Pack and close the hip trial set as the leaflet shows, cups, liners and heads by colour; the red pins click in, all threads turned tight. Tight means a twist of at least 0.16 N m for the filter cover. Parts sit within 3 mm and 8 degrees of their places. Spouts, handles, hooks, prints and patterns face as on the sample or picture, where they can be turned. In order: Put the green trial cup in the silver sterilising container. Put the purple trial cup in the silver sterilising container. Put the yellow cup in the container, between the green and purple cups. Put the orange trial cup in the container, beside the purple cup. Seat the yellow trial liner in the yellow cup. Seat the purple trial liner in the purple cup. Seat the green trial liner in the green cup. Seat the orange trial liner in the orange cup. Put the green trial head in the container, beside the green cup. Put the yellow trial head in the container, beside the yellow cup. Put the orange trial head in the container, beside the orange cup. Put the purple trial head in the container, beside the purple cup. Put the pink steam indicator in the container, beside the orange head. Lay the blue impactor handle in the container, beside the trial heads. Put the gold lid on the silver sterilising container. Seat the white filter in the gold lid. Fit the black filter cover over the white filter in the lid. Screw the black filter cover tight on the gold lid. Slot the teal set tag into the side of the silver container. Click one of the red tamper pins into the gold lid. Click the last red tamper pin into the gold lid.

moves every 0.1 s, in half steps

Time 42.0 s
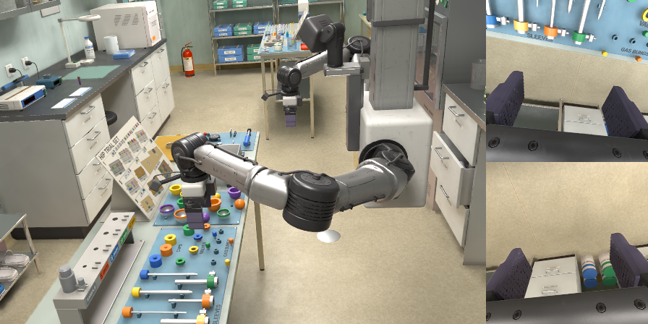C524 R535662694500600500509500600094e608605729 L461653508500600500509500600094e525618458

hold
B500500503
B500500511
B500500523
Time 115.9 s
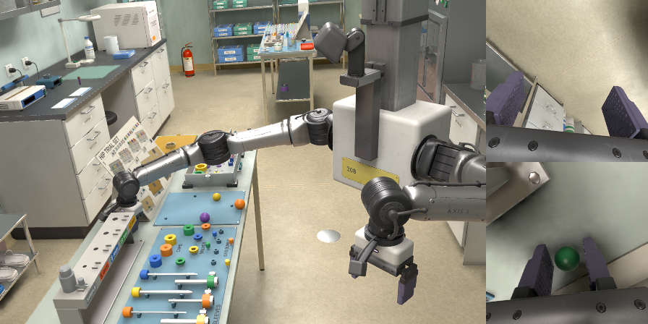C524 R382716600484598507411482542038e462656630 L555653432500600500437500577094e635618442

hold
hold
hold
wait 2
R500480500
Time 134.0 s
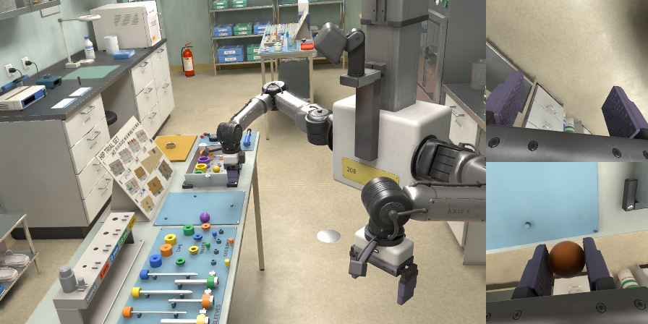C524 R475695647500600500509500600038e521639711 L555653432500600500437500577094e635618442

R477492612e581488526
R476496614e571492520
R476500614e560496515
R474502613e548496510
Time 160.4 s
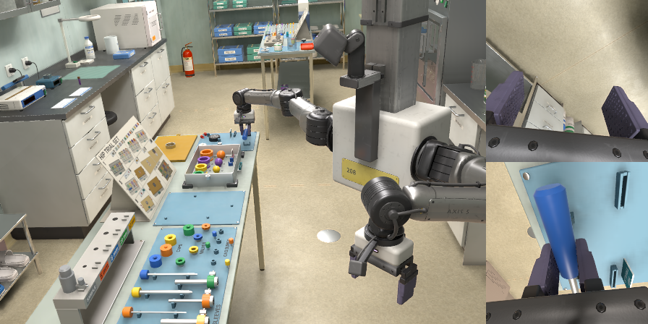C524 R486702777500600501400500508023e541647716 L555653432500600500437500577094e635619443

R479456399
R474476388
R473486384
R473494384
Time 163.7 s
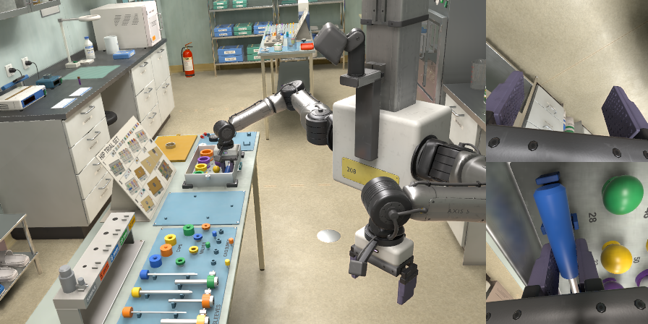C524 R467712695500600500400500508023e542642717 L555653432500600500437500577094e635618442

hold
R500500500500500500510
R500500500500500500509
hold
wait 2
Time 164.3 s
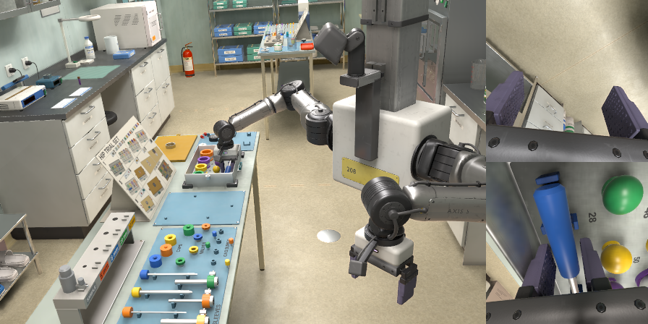C524 R467712695500600500400500508032e542642717 L555653432500600500437500577094e635618442

hold
R500492500
R500474500
R500456500e512496502
R499442502e514494501
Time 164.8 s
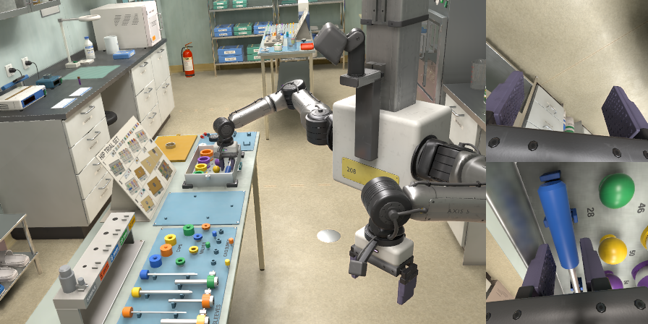C524 R467708695500600500400500508032e543641717 L555653432500600500437500577094e635618442

R500440500e512492502
R502446501
R500462500
hold
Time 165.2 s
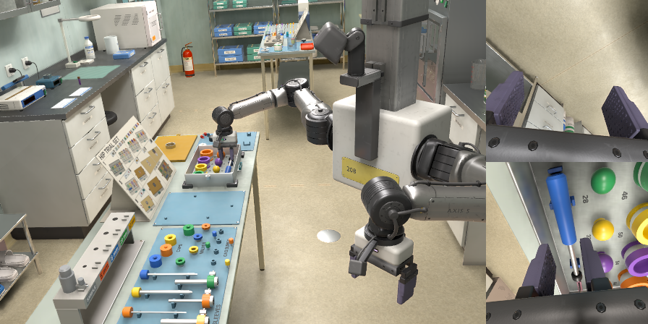C524 R467697696500600500400500508032e545639717 L555653432500600500437500577094e635618442

hold
hold
hold
B497497500
B491491500
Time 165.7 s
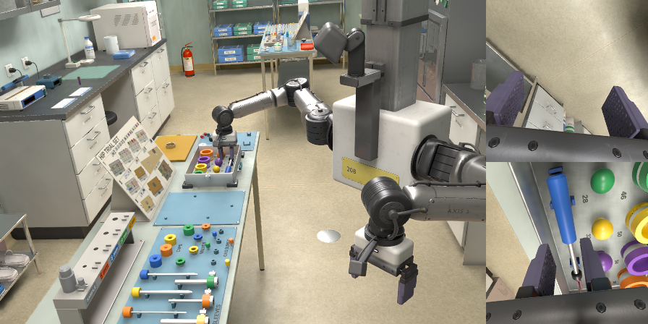C524 R467697695500600500400500508032e545639717 L555653432500600500437500577094e635618443

B484483500
B477476499
B470470499
B465465499
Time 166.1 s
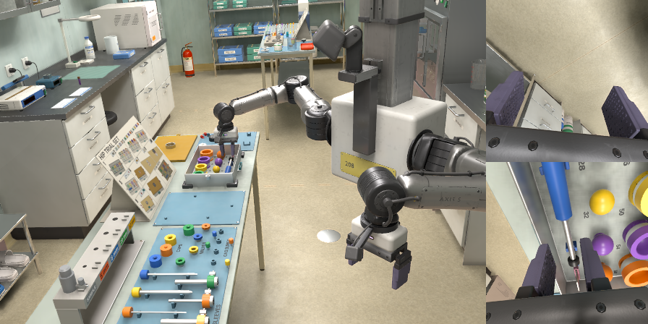C524 R468697708500600500400500509032e546639730 L556653445500600500437500577094e636618455

B460460500
B456456499
B453452499
B451449499
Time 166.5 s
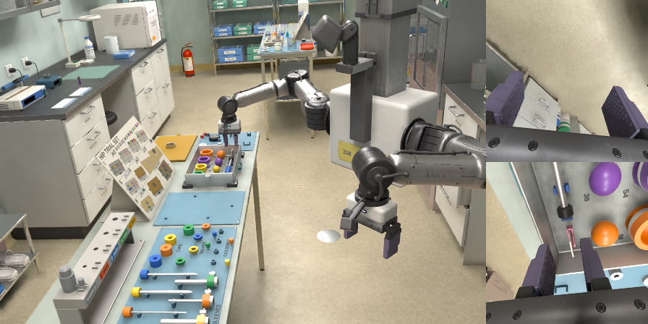C524 R471697733500600500400500509032e549639755 L558653470500600500437500578094e638618480

B449448499
B449448499
B450448499
B450449499
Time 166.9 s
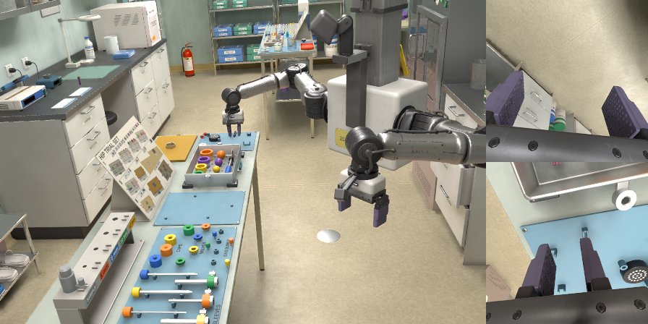C524 R474697764500600500400500509032e552639785 L560653500500600500437500578094e641618510

B452451499
B455454499
B460458500
B464463500
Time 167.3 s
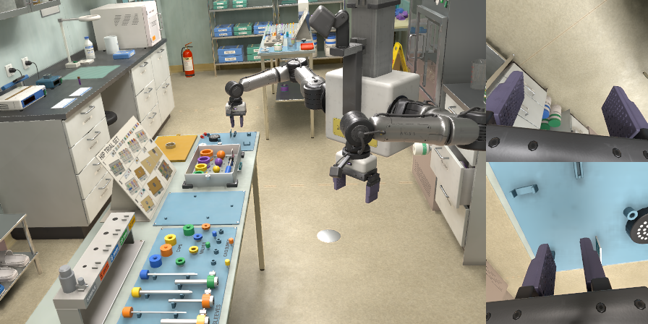C524 R477697791500600500400500509032e555639812 L563653527500600500437500578094e643618536

R498500496 B470469500
B476475499
B482481499
B488488500
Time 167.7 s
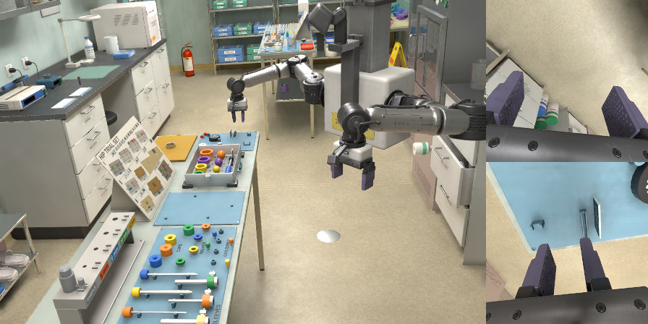C524 R478697807500600500400500510032e556639827 L564653543500600500437500578094e644618551

hold
hold
hold
hold
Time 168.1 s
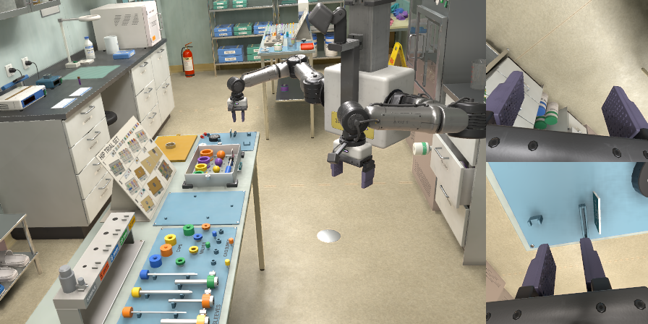C524 R478697807500600500400500509032e557639829 L564653543500600500437500578094e644618553

hold
hold
hold
hold
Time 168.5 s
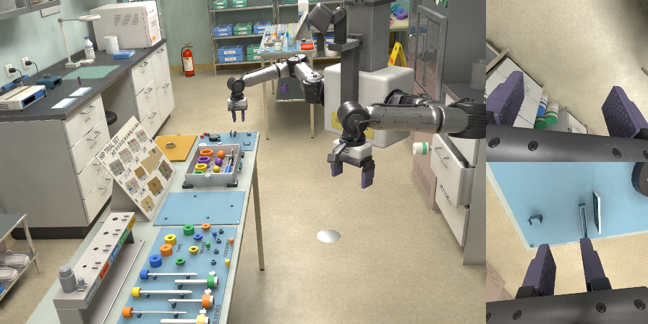C524 R478697808500600500400500509032e557639829 L564653544500600500437500578094e644618553

R484492495497508500532
R464482487497516500500
R435480476494528501500
R411486467490538503500
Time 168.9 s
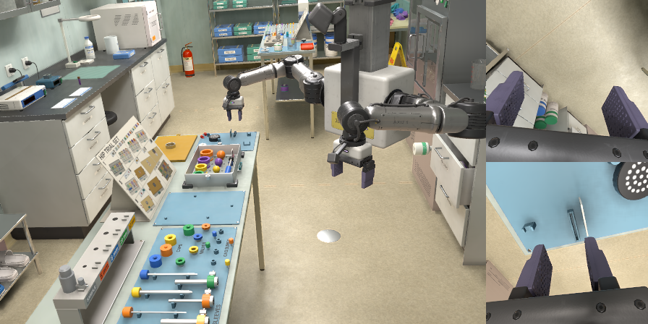C524 R472694805500600498402500520046e550639828 L564653544500600500437500578094e644618553

R395492462489544504500e408514478
R390496461491546505500e409518473
R389498460491548505500
R389498460489550507500
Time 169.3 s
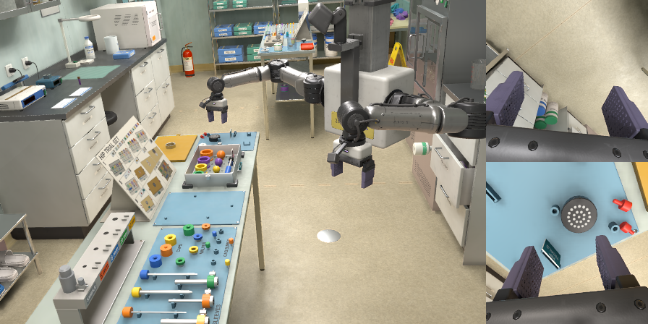C524 R452693799496600492411500546064e531641822 L564653544500600500437500578094e644618553

R387500462491548508500
R387500462493548509500
R387500462493548509500
R386500463494550511500
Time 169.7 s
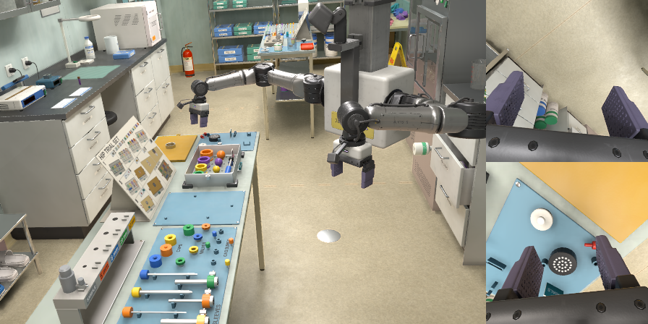C524 R426693790486598488436501577064e513642813 L564653544500600500437500578094e644618553

R388504464494548511500
R389510466496548512500
R398516467496544512500
R406522471497540510500
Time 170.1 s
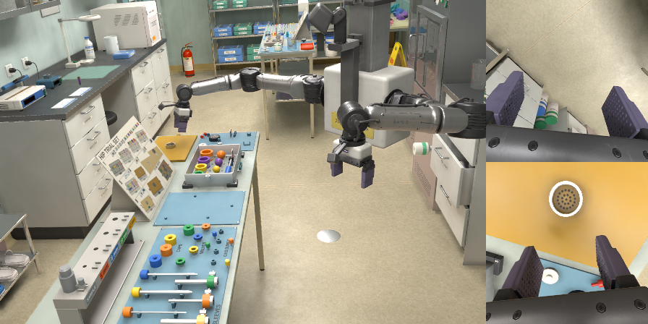C524 R404695783476597490464501593064e496644798 L564653544500600500437500578094e644618553

R425526479498532509500
R444526484501524508500
R465524493501516506500
R480518497500508503500
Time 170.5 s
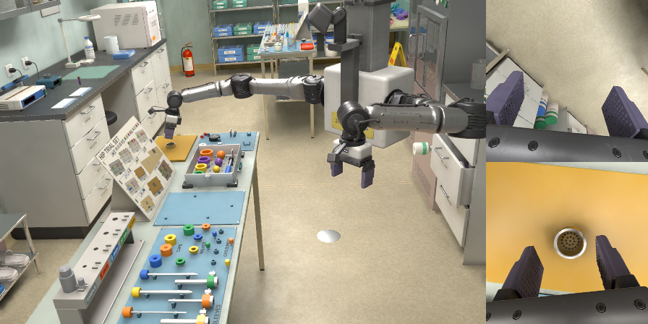C524 R392700779470595494482501598064e487647786 L564653544500600500437500578094e644618553

R492510501502504501500
hold
hold
hold
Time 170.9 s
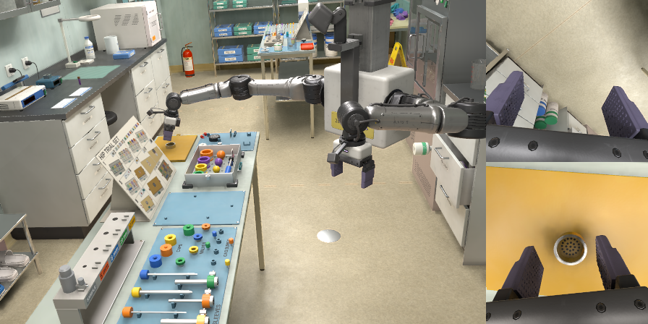C524 R391701779469595495484500599064e486647784 L564653544500600500437500578094e644618553

R502516501e500498500
R502532501500498500500
R502544501
R500544500
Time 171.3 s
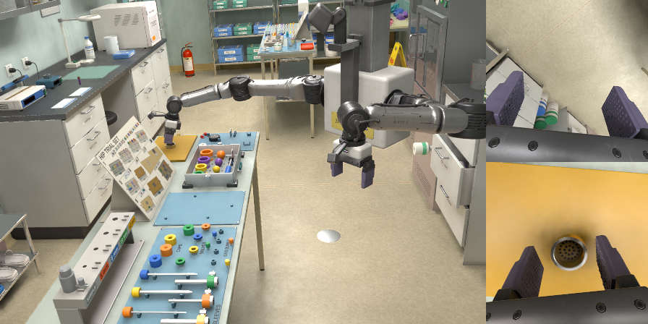C524 R391706779470595495483500599064e485648784 L564653544500600500437500578094e644618553

R500536500
R500524500
hold
hold
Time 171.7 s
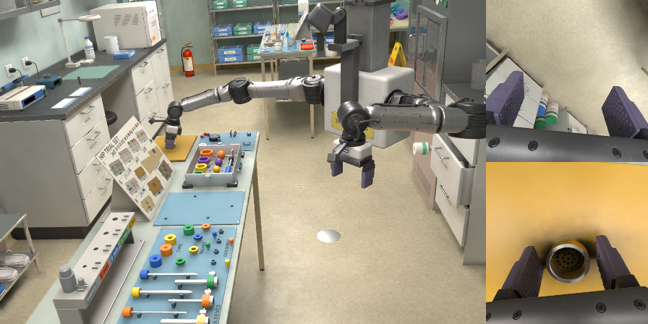C524 R391712779469595495483500599064e485651782 L564653544500600500437500578094e644618553

R500500500
R500500500500500500475
R500502500
hold
hold
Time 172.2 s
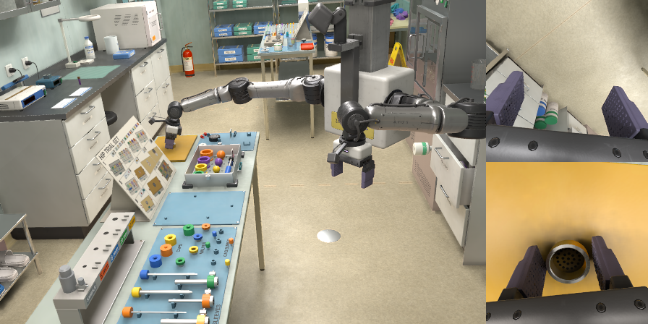C524 R391712779469595495483500599052e485651782 L564653544500600500437500578094e644618553

hold
hold
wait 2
R500480500
R501458498
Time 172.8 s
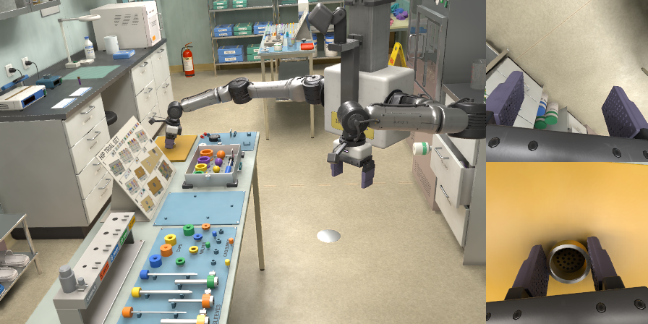C524 R391711779470595495483500599047e485650782 L564653544500600500437500578094e644618553

R504428498
R507404495
R520394491
R536400480
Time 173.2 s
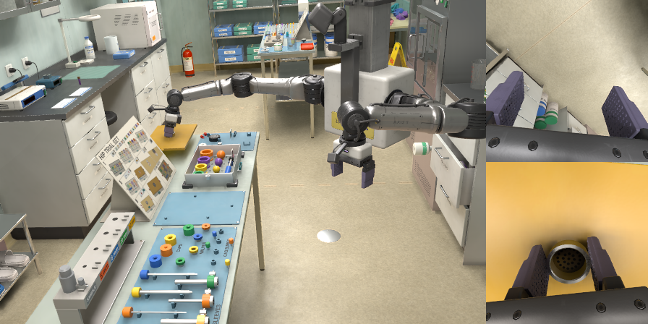C524 R393694778470595495483500599047e489644789 L564653544500600500437500578094e644618553

R559426468
R577450454
R589474446
R592490443
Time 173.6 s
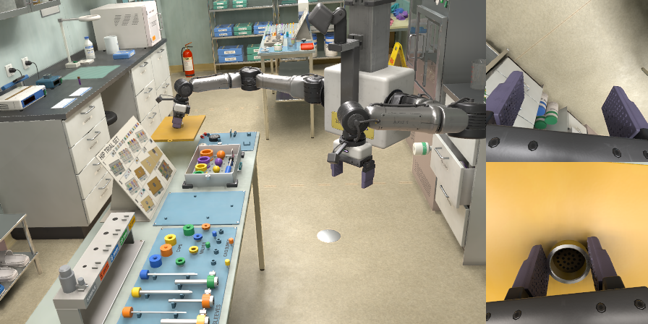C524 R408683770469595495484499599047e498642801 L564653544500600500437500578094e644618553

R589498436
R586498430
R582498422
R576498417
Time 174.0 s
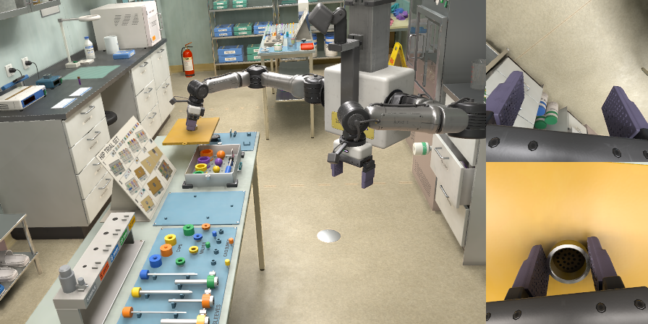C524 R425683756469595495484499599047e505642807 L564653544500600500437500578094e644618553

R570498412
R565498406
R559498404
R554498400
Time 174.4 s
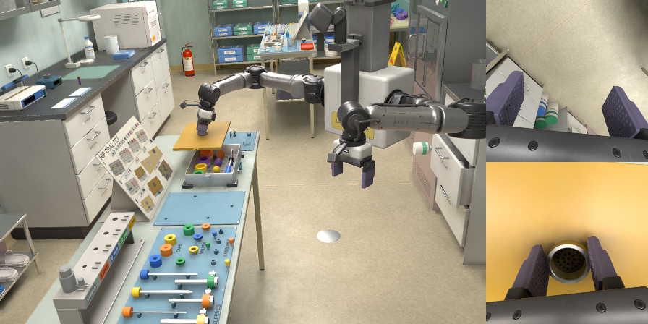C524 R439683737469595495484499599047e503642805 L564653544500600500437500578094e644618553

R547500397
R541502397e451494449 Le500500500
R534512407
R527520422
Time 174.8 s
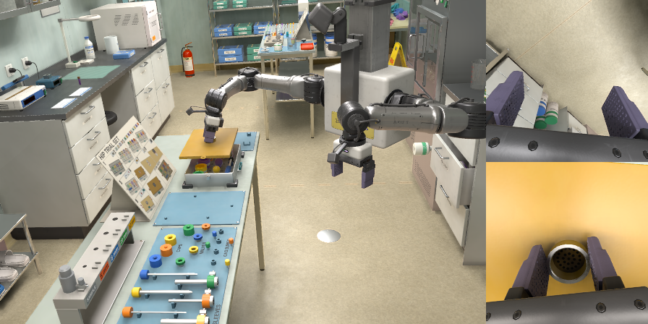C524 R447684717469595495483500599047e493641795 L564653544500600500437500578094e644618553

R518538448
R512540472
R505534491500500500500
R501520498
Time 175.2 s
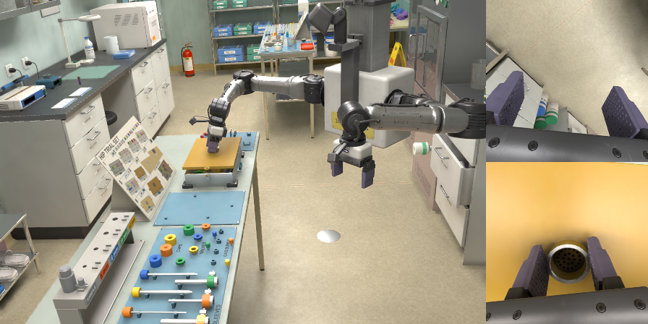C524 R450692709469595495483500599047e489643790 L564653544500600500437500578094e644618553

R499508502
hold
hold
hold
R498504499
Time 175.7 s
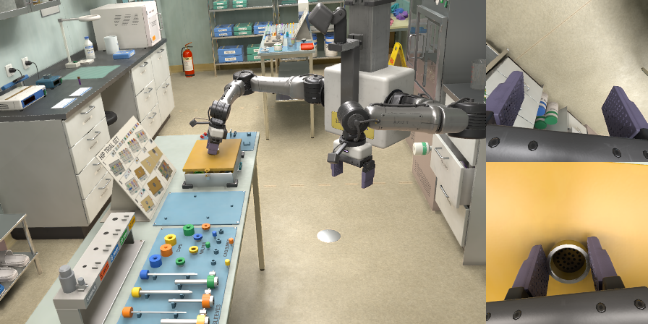C524 R450694710469595495483500599047e489643790 L564653544500600500437500578094e644618553

R497514498
R498520499
R500518500
R500514500
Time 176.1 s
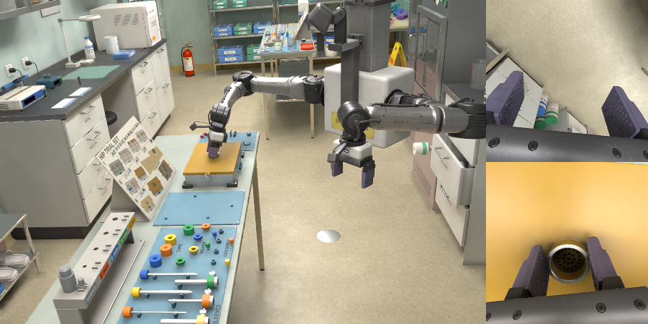C524 R450698709469595495483500599047e489644789 L564653544500600500437500578094e644618553

R500510500
hold
hold
R499502502500500500510
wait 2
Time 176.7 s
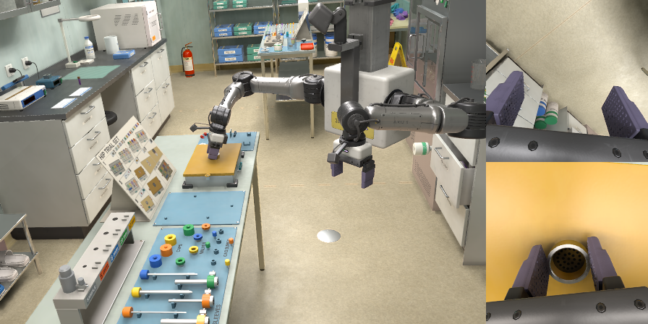C524 R450699709469595495483500599047e489645789 L564653544500600500437500578094e644618553

hold
hold
hold
R500496500
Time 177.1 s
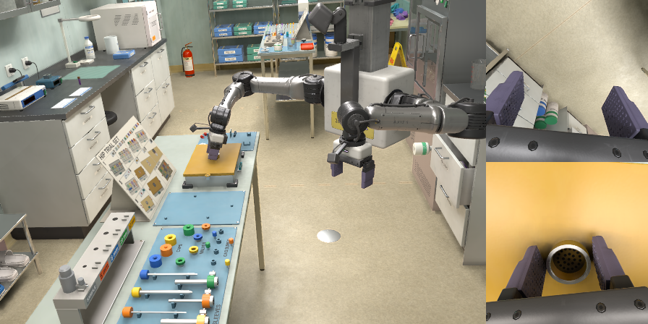C524 R450700709469595495483500599057e489645789 L564653544500600500437500578094e644618553

R500480500
R499462502501502498479
R495450522502510491500
R491446547502520481500
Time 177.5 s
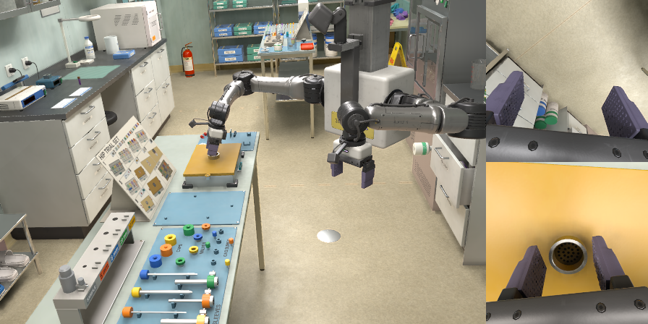C524 R450694710470595496484500599057e489643790 L564653544500600500437500578094e644618553

R486458576501532470500
R481478595500540462500
R479492603496544456500
R481496605495546455500
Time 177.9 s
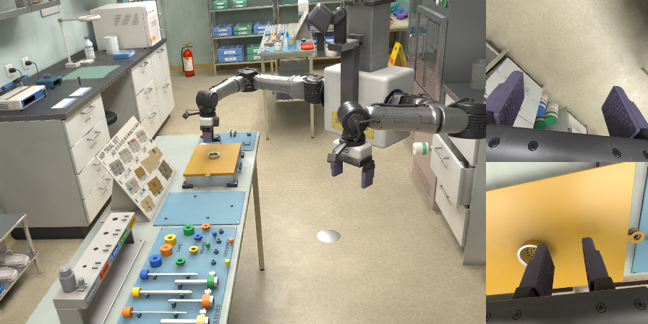C524 R446687729496600500512501599036e494642796 L564653544500600500437500578094e644618553

R480498602492546455500
R479500601488544457500
R479504601484544459500
R478508598481544462500
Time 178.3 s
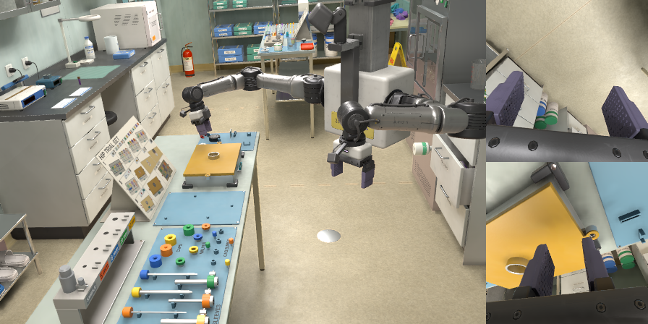C524 R442687750525596487543501590036e499643801 L564653544500600500437500578094e644618553

R478518595480544464500
R477526589478542467500
R479536581478538473500
R482544565481530479500
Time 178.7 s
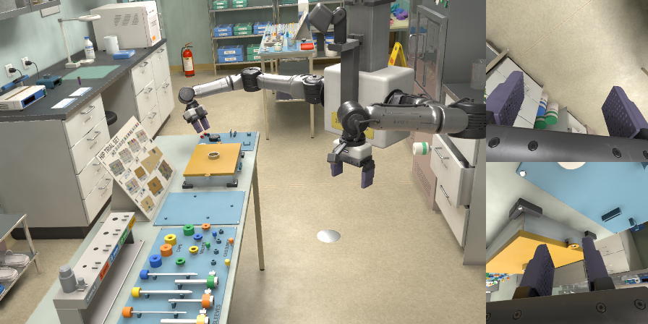C524 R438692768540584463568500573036e499644801 L564653544500600500437500578094e644618553

R487546546486522486500
R491542531490516490500
R495532519495510493500
R497520510
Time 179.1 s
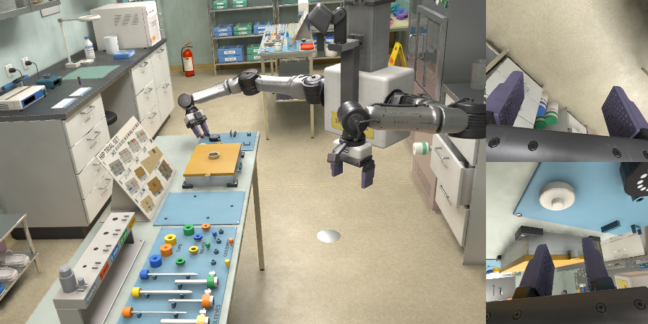C524 R436700776541577451577500564036e496646798 L564653544500600500437500578094e644618553

R498510503
R499504502500500500500
hold
hold
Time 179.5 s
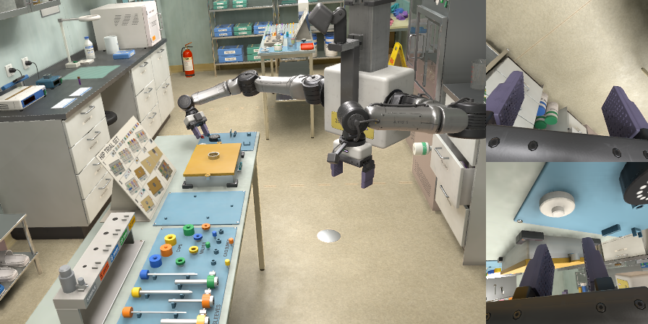C524 R435702776541576450577500564036e496647798 L564653544500600500437500578094e644618553

R498514499
R496526499
R496534499
R498534499
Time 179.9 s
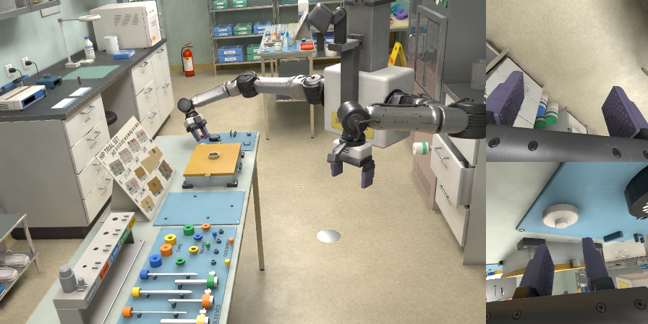C524 R435706776541576450577500564036e494648796 L564653544500600500437500578094e644618553

R500528500
R500520500
hold
hold
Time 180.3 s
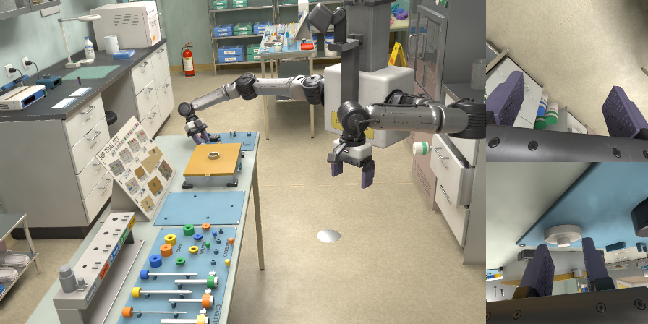C524 R435710776541576450577500564036e493650795 L564653544500600500437500578094e644618553

hold
R502500501500500500464
hold
R500502500
hold
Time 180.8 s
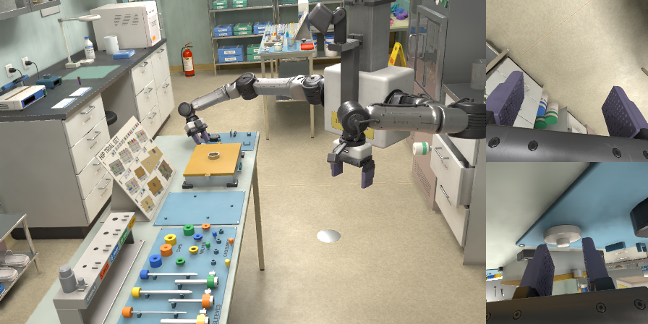C524 R435710776541577450577500564034e494650795 L564653544500600500437500578094e644618553

hold
hold
hold
hold
